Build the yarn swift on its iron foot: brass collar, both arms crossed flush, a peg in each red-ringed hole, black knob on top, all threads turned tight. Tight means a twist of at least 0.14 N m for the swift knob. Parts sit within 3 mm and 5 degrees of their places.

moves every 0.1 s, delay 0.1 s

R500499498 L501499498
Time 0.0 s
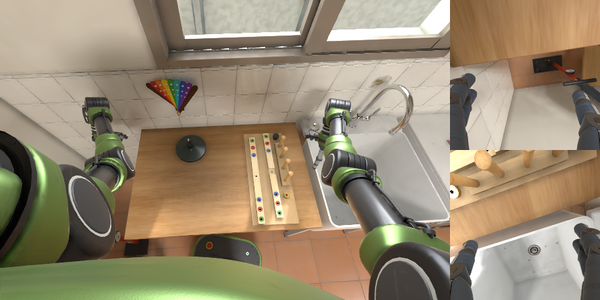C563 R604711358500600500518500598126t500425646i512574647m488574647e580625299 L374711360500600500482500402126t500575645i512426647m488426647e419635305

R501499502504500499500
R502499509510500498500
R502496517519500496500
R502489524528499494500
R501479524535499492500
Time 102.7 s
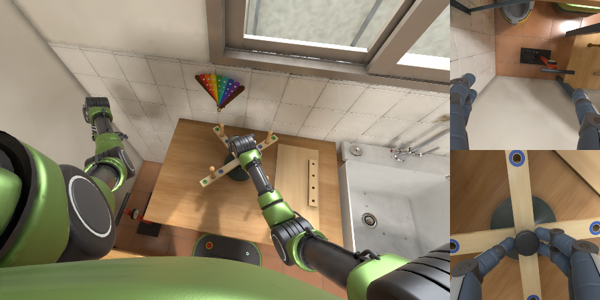C563 R519720358521597507554494416025t500479645i512521646m488522647e548652259 L374711361500600500482500402126t500575645i512426647m488426647e419635305

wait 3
Rt500509497m500491497
R500500499t500504499i500497499m500496499
Rt500499500i500501500m500500501
Rt500498500i500502500m500501500
R500500499500497500500t500497500i500502500m500502500
R501500499499486500500t500496500i500503500m500504499
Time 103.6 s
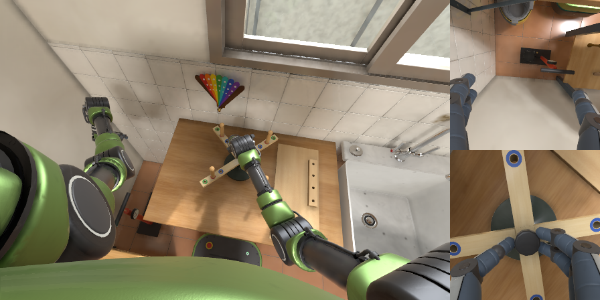C563 R519720358522597507552494414028t500478645i512523646m488523647e547651259 L374711361500600500482500402126t500575645i512426647m488426647e419635305

R501499498498473501500t500495500i500504500m500504499
R502499497494457501500i500504500
R502499498491446501500i500502500
R501499499488436500500
R500499500486428498500t500499500
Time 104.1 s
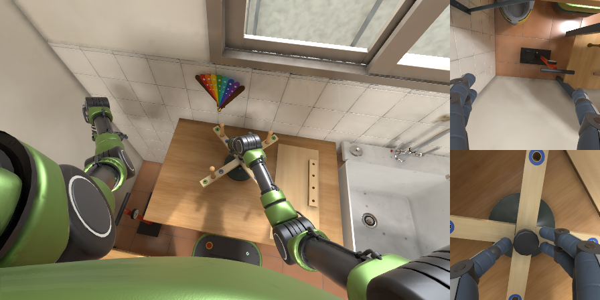C563 R519720357519598508579490440038t500472645i512528646m488527646e549651260 L374711361500600500482500402126t500575645i512426647m488426647e419635305

R500498500486423496500
R500498500488421494500
R500498498492420494500
R501498497496419496500
R502498496498419498500
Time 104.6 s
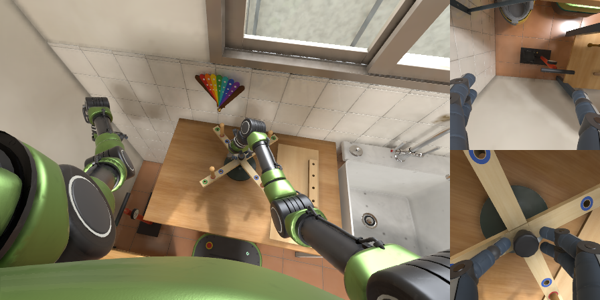C563 R520720357517598510591480537039t500472645i512528646m488528646e547645276 L374711361500600500482500402126t500575645i512426647m488426647e419635305

R502498496499419499500
R503499496499419500500
R503499498499419500500
R503499498498420499500
R502499499499420499500
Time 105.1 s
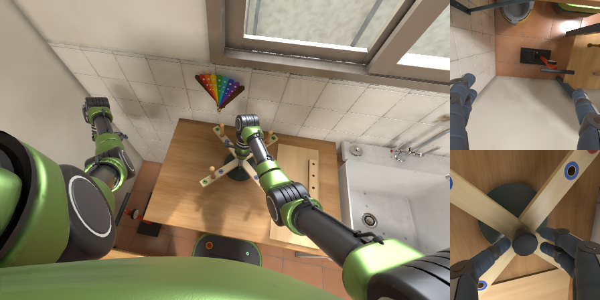C563 R520720357501598521507479598039t500472645i512528646m488528646e544641282 L374711361500600500482500402126t500575645i512426647m488426647e419635305

R502498499499419499500
R503499499499419499500
R503499499499419499500
R502499500500419499500
R502499500500419499500
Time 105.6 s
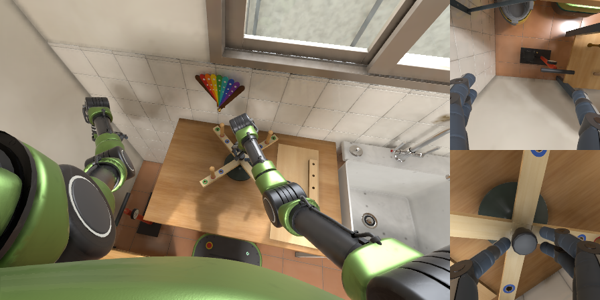C563 R520720358483598511417480551039t500472645i512528646m488528646e542642280 L374711361500600500482500402126t500575645i512426647m488426647e420635305

R502499500500419499500
R501499501500419499500
R500499500501419499500
R500499501501419499500
R500499500501419500500
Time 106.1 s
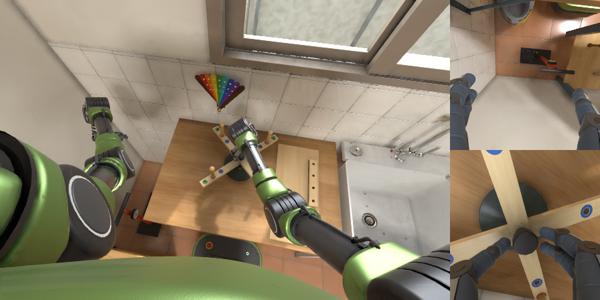C563 R520720358483598489416480449039t500472645i512528646m488528646e543645274 L374711361500600500482500402126t500575645i512426647m488426647e419635305

R500499501501423500500
R500499500502430500500
R500499501502447500500
R501499500502467500500
R501499499501484500500
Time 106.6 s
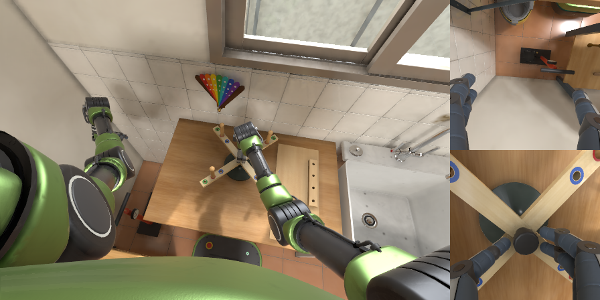C563 R520720358500598480498480402039t500472645i512528646m488528646e546647270 L374711361500600500482500402126t500575645i512426647m488426647e419635305

hold
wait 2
R501500499
hold
hold
R501499499t500505500i500495500m500496500
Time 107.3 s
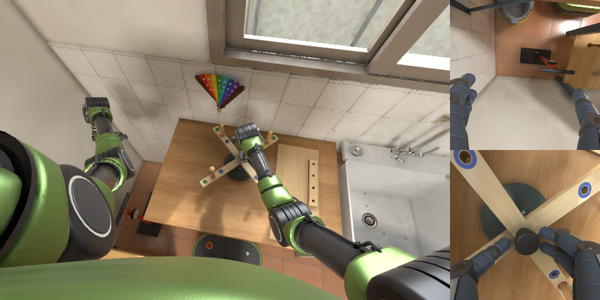C563 R520720358502598481511481402039t500472645i512528646m488528646e546648270 L374711361500600500482500402126t500575645i512426647m488426647e419635305

hold
Rm500496500
Rt500505500i500496500m500496500
Rt500504500i500496500m500496500
Rt500502500i500495500m500496500
R501499499500508500500i500499500m500499500
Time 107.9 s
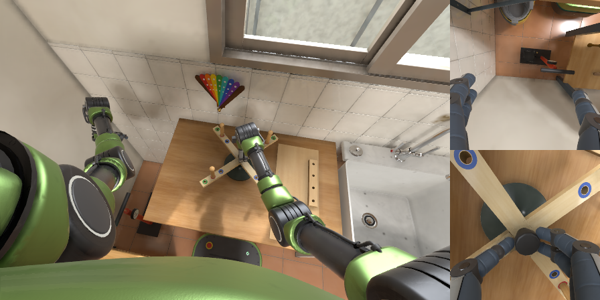C563 R520720358502598481511481402028t500478646i512523647m488523646e546648270 L374711361500600500482500402126t500575645i512426647m488426647e419635305

R502500499500521500500t500506498i500496499m500496499
R502500498500540500500t500511496i500493497m500493498
R503500498500558500500i500492497
R503499497500571500500t500511497i500492498m500492498
R503499497500577500500
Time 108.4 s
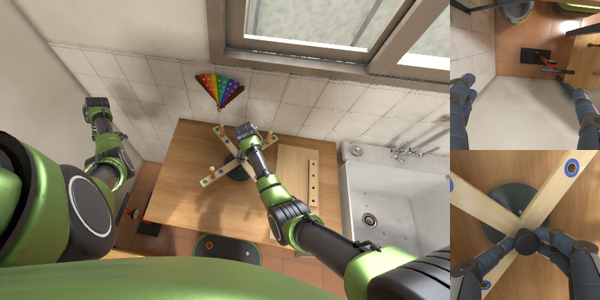C563 R520720358494598481469480407026t500478645i512521646m488522646e545647270 L374711361500600500482500402126t500575645i512426647m488426647e419635305

R502499497501580500500
R502499496500581499500
R501500496500582499500
R501499496500581499500
R500499496499581500500
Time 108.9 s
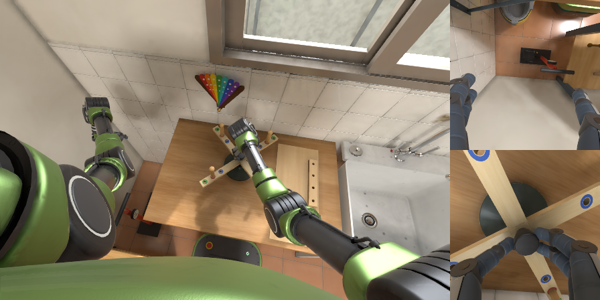C563 R520720358480598497403480483026t500478645i512521646m488521646e543645275 L374711361500600500482500402126t500575645i512426647m488426647e419635305

R499499497499581500500
R499500497499581500500
R498499497499581500500
R498499498499581501500
R497499499499581501500
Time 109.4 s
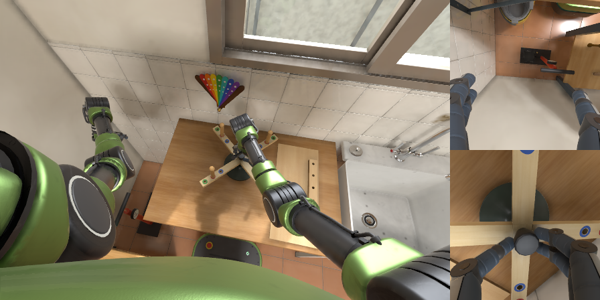C562 R520720357489598517441480578025t500478645i512521646m488521646e542641281 L374711361500600500482500402126t500575645i512426647m488426647e419635305

R497499499499581501500
R497499500500582501500
R497500500500582502500
R498499501501582502500
R498499502501582502500
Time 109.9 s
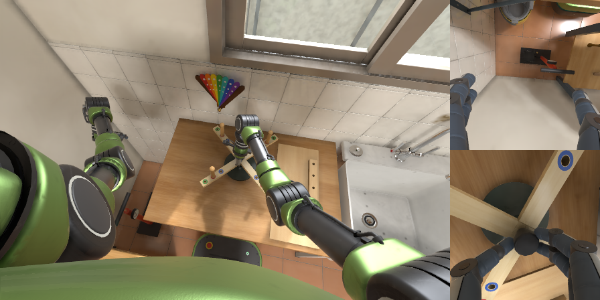C563 R520720357510598518543480588025t500478645i512520646m488521646e544641282 L374711361500600500482500402126t500575645i512426647m488426647e420635305

R499499502501582502500
R499500503501582502500
R500500503501582502500
R501500503501581501500
R501500502501581501500
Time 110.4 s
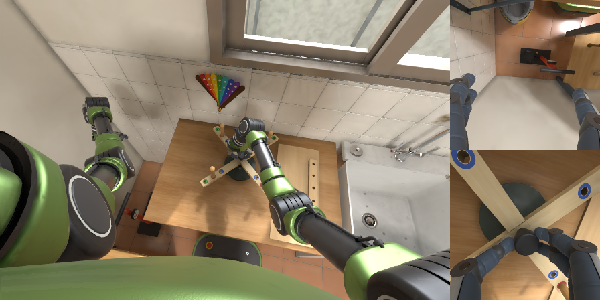C563 R520720358520598500598480501026t500478645i512520646m488521646e547645276 L374711361500600500482500402126t500575645i512426647m488426647e420635305

R502500502502578501500
R502500502502574501500
R502499501502560501500
R502499501502541501500
R501499500502523500500
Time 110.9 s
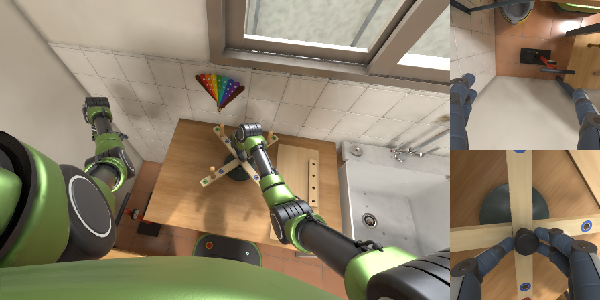C563 R520720358511598484556480419025t500478645i512521646m488521646e547647271 L374711361500600500482500402126t500575645i512426647m488426647e420635305

hold
hold
hold
R501499499500501500500
hold
hold
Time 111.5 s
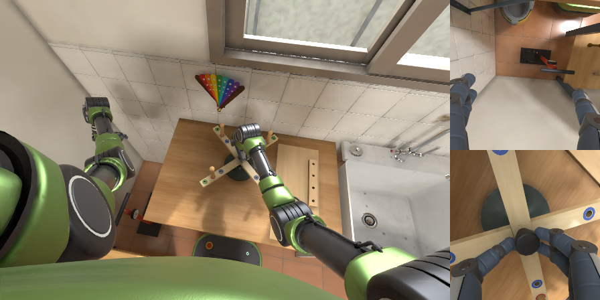C563 R519720358509598483544481412025t500479645i512521647m488521646e547648270 L374711361500600500482500402126t500575645i512426647m488426647e419635305

hold
Rt500505499i500497499m500497499
Rt500499500i500501500m500501500
Rt500498500i500502500m500502500
R501500499500498500500t500497500i500503500m500503500
R500500498500486500500t500496500i500504500m500504500
R500500498500472500500t500495500i500504500m500504500
R499499497500452500500
R499499497500437500500m500501500
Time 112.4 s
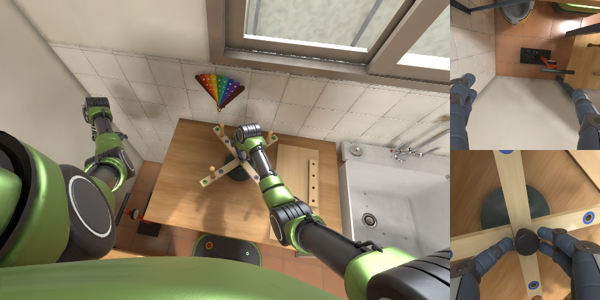C563 R519720358511598484553481418035t500474646i512526647m488526647e547648270 L374711361500600500482500402126t500575645i512426647m488426647e419635305

R499499497500426500500
R499499497500421501500
R500499497500419501500
R500499497500419501500
R500499497500419501500
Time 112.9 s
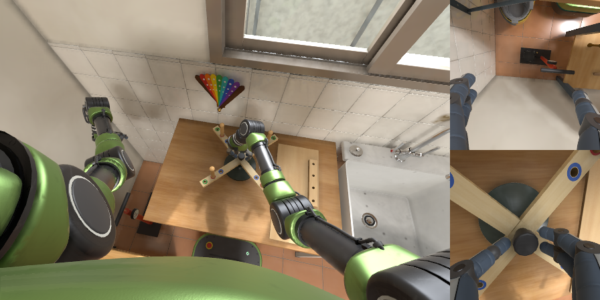C563 R520720357520598499598480495039t500472646i512527647m488527647e547646274 L374711361500600500482500402126t500575645i512426647m488426647e419635305

R501499497499419501500
R501499497499419501500
R502499497499419500500
R502499497499419500500
R503499497499419500500
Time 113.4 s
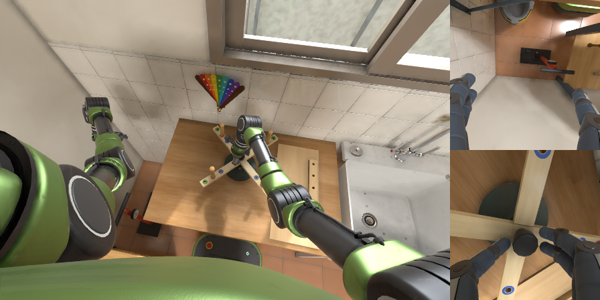C563 R520720357510598518549479585039t500472646i512527647m488527647e545642280 L374711361500600500482500402126t500575645i512426647m488426647e419635305

R503498498499419500500
R503498498499419500500
R502498499499419499500
R502499499499419499500
R502499500500419499500
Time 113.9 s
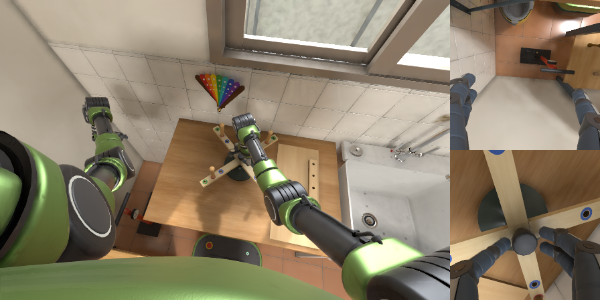C563 R520720357489598517446479582039t500472646i512527647m488527647e542641282 L374711361500600500482500402126t500575645i512426647m488426647e420635305

R502499500500419499500
R502499500500419499500
R502500500500419498500
R502499501501419499500
R501500500501419499500
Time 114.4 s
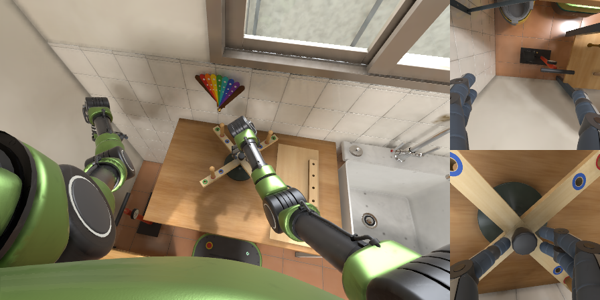C563 R520720358480598498403480489039t500472646i512527647m488527647e542644277 L374711361500600500482500402126t500575645i512426647m488426647e420635305

R500499501501419499500
R500499500501420499500
R500499501501424499500
R500499500501431500500
R500499501502448500500
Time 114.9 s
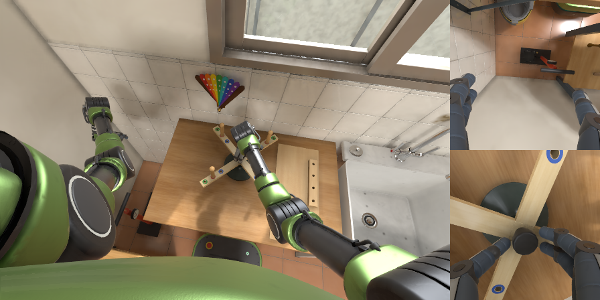C563 R520720358493598481464480409039t500472646i512527647m488527647e545647271 L374711361500600500482500402126t500575645i512426647m488426647e419635305

R500499500502466500500
hold
R501499499
hold
hold
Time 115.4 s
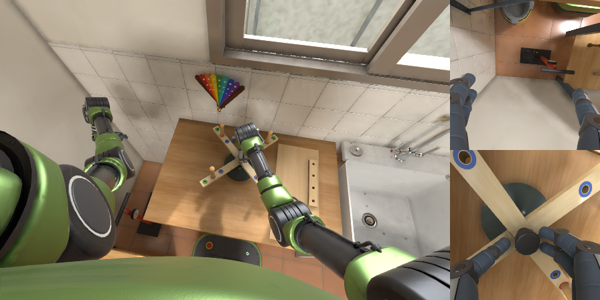C563 R520720358503598482511481402039t500472646i512527647m488527647e546648270 L374711361500600500482500402126t500575645i512426647m488426647e419635305

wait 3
R501500498
hold
hold
R501499498t500505500i500494500m500495500
hold
Rt500505500m500495500
Rt500505500i500494500m500495500
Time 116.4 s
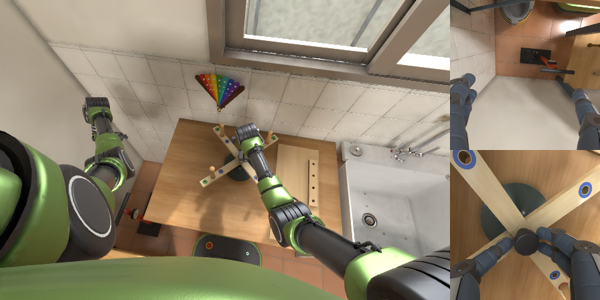C563 R520720358503598482511481402031t500476646i512523647m488523647e546648269 L374711361500600500482500402126t500575645i512426647m488426647e419635305

Rt500502500i500498500m500495500
R501499499500502500500t500501500m500499500
R502500499500513500500t500505498i500496498m500497499
R502500499500527501500t500509497i500493498m500494498
R503500498500547501500t500512496i500491497m500491497
R503499498500563500500
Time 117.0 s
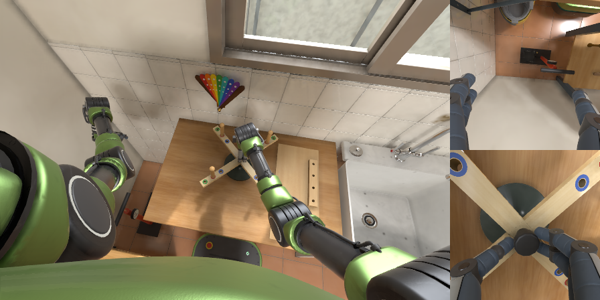C563 R520720358499598481495481402026t500478645i512521647m488521647e546648270 L374711361500600500482500402126t500575645i512426647m488426647e420635305

R503499497500574500500i500491497
R503499497500579500500
R503499496500581500500
R502499496500582499500
R502499496500582499500
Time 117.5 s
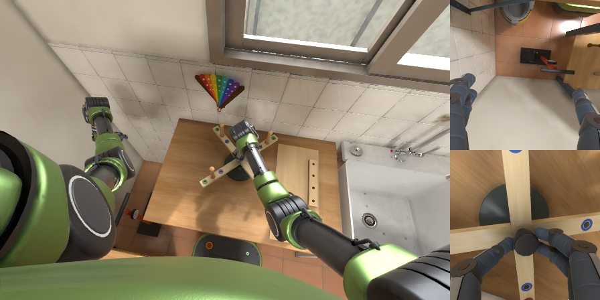C563 R520720357482598491415480451026t500478645i512520646m488520646e544646273 L374711360500600500482500402126t500575645i512426647m488426647e419635305

R501499496499581499500
R501499496499581500500
R500499496499581500500
R499499496499581500500
R499499497499581500500
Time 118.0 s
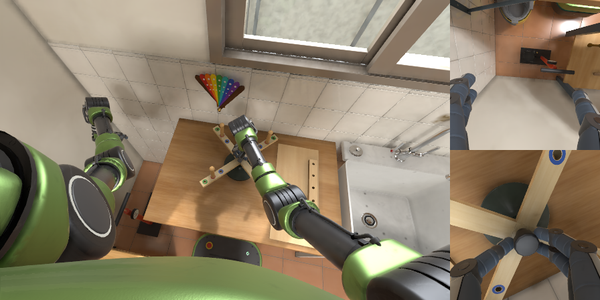C563 R520720357484598512418480553026t500478645i512520646m488520646e542642279 L374711361500600500482500402126t500575645i512426647m488426647e419635305

R498499497499581501500
R498499498499581501500
R498499499499581501500
R498499499500582501500
R498499500500582501500
